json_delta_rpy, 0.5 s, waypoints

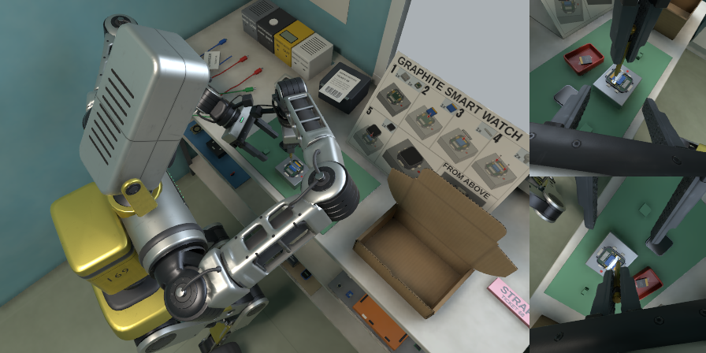R 427 49 126, 0 0 -100, 46 89 0, 8. L 386 96 104, 47 -63 -61, -80 -60 0, 70. Base. Camera 90 -458 1017, 22 45 -86, 85 -52 -5

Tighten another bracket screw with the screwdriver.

{"right": {"position": {"x": 2.0, "y": 2.7, "z": -0.5}, "rotation": {"roll": -0.2, "pitch": -0.1, "yaw": -55.5}, "grip": 0.00}, "left": {"position": {"x": 0.3, "y": -0.1, "z": -0.3}}, "base": {"forward": 0.0, "left": -0.1, "turn_left": 0.0}}
